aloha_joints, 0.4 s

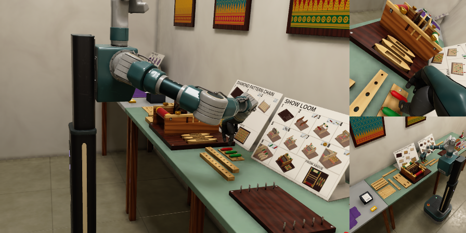R joints 65 49 -76 90 105 -63 -59, 522 -120 854, -1 0 -100, 1 100 0, 18, tips 15 24 124, 15 70 126, 6 43 74, -10 41 65, -22 40 58. Torso joints 678. Base. Camera -245 -1470 1348, 34 91 -25, 94 -34 5
[1.142, 0.862, -1.330, 1.575, 1.839, -1.098, -1.026, 0.19, 0.015, 0.024, 0.124, 0.015, 0.070, 0.126, 0.006, 0.043, 0.074, -0.010, 0.041, 0.065, -0.022, 0.040, 0.058, 0.678, 0.000, 0.000, 0.000]

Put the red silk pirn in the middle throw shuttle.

[1.133, 0.861, -1.336, 1.580, 1.820, -1.080, -1.016, 0.13, 0.015, 0.029, 0.123, 0.015, 0.064, 0.125, 0.006, 0.044, 0.074, -0.010, 0.041, 0.066, -0.021, 0.040, 0.058, 0.678, 0.000, 0.000, 0.000]
